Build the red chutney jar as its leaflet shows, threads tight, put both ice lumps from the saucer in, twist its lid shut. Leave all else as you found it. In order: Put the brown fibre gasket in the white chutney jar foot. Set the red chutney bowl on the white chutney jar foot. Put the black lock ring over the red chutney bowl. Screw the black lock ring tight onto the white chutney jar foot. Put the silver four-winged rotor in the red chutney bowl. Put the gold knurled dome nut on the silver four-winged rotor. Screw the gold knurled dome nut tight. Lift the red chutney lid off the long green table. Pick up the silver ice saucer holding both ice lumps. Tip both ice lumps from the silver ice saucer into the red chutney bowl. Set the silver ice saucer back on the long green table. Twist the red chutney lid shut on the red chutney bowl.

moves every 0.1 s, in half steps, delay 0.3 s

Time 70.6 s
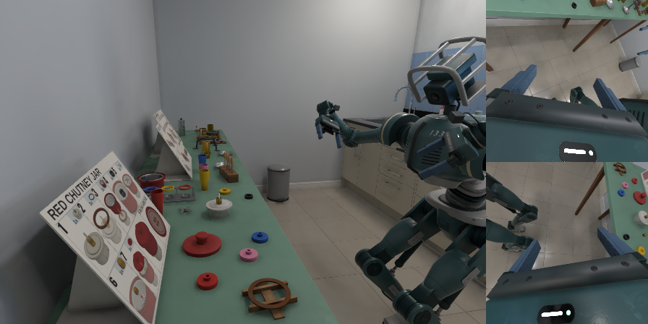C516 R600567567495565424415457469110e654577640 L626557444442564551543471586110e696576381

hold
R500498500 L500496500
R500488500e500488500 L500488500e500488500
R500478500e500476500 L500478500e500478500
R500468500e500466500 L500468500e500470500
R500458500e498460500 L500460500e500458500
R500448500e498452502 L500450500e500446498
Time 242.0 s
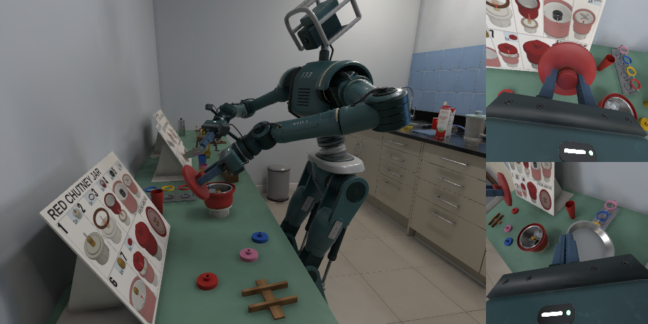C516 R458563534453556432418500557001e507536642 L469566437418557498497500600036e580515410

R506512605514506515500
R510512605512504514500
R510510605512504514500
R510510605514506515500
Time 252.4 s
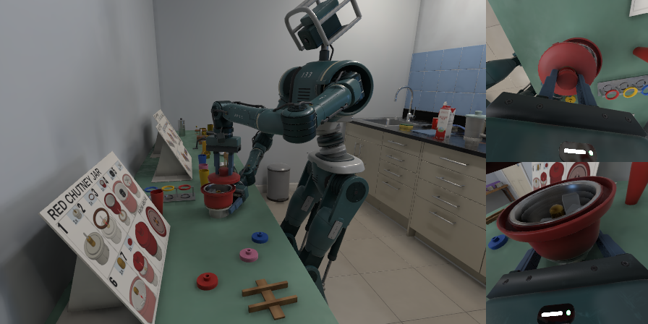C516 R476610485449527419416500553094e526573598 L482578485500600500403500525036e535526431

L489514502
hold
L496504501
hold
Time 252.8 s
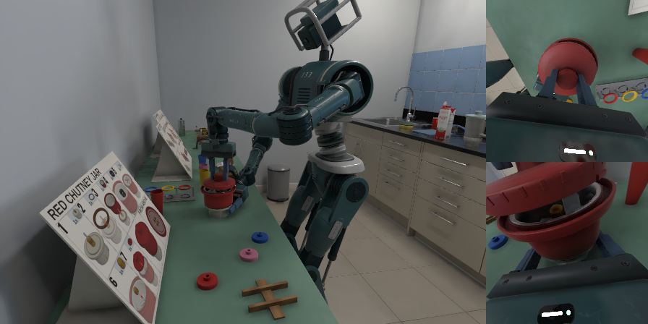C516 R476610485449527419415500553094e526573598 L479582485501600499403501525036e533528434

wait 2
L500500498
L500504498
L500508500
L500510500
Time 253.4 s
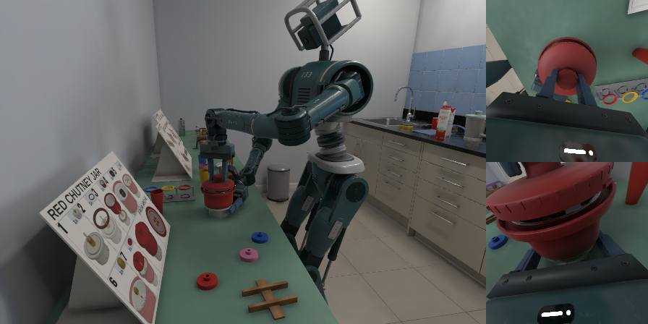C516 R476610485449527419415500553094e526573598 L478583486500600499403501525036e532529435

L500508500
L498508500
L498508500502500500500
L500508500
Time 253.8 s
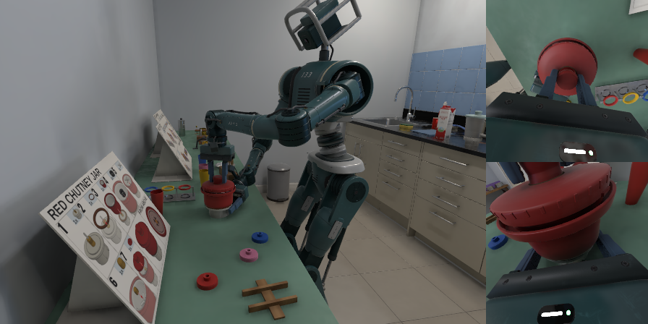C516 R476610485449527419415500553094e526573598 L478585485500600499403501525036e532529435

L500506500
hold
L500500500
hold
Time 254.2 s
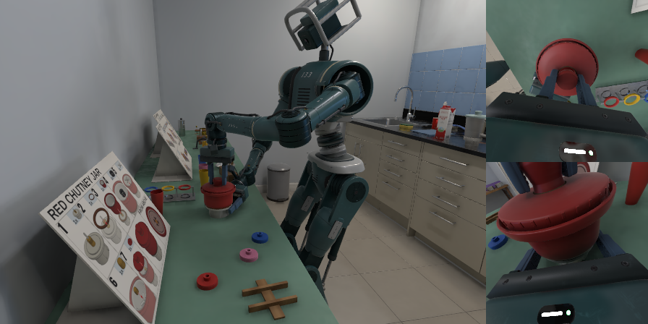C516 R476610485449527419415500553094e526573598 L478587485501600500403501525036e532530435

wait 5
L500502500500512500500
L500504500500530500500
L500506500500556500500
L500508500500580500500
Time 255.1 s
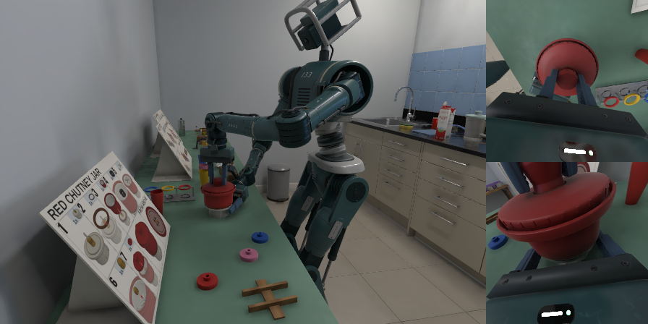C516 R476610485449527419415500553094e526573598 L478587485501600500403501526036e533530435

L500508500500592500500
L500506500500596500500
L500506500500598500500
R500500500500500500500 L500500500500500500500
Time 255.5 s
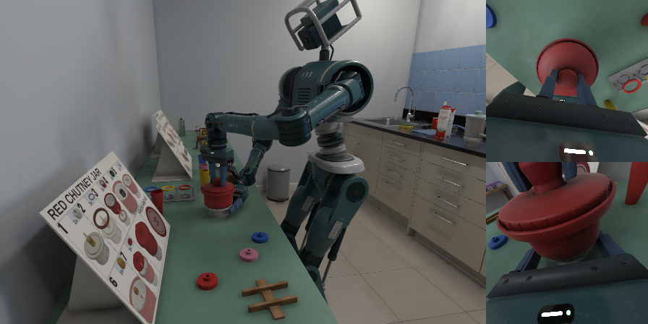C516 R476610485448527419416500554094e526573598 L478587485500600500431501572036e532529434

hold
hold
hold
hold
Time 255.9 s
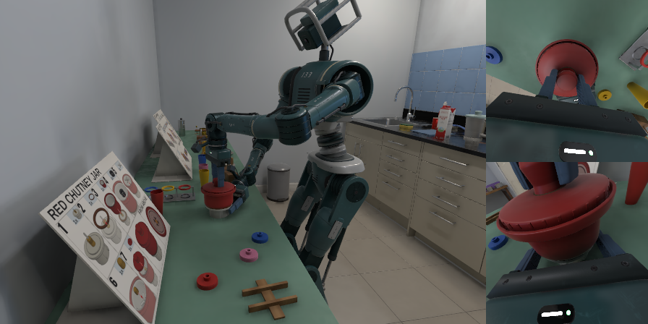C516 R476610485449527419415500553094e526573598 L478587485500600499445501584036e532528434

L500500502500500500500
L500500502500510500500
L500500500500524500500
L502500500500534500500
L502500498500536500500
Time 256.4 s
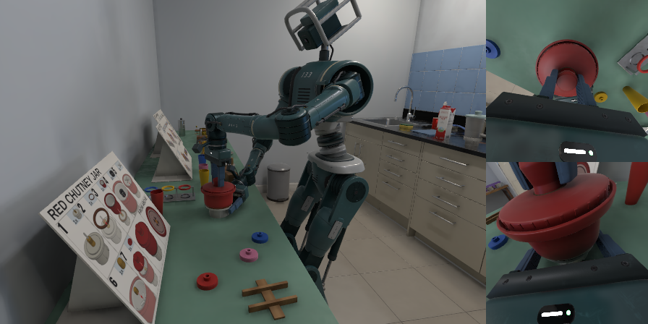C516 R476610485448527419416500554094e526573598 L477587485500600499446501584035e532528434

L500500498500536500500
L500500500500536500500
L500500500500534500500
L500500500500534500500
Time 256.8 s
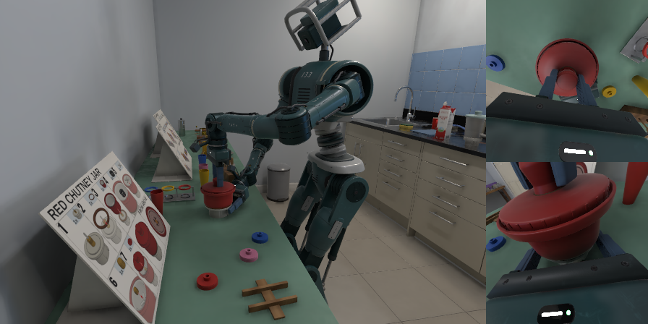C516 R476610485446527420417500556094e526573597 L478587485500600500465500594036e532528434

L500500500500536500500
L500500500500536498500
L500500500500524498500
hold
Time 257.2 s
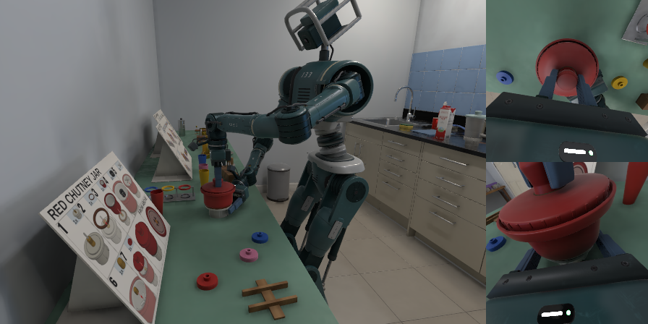C516 R476610485446527420417500556094e526573597 L478587485500600500488500599036e532527434

hold
R500500500500496500516 L500500500500500500520
hold
R500500500
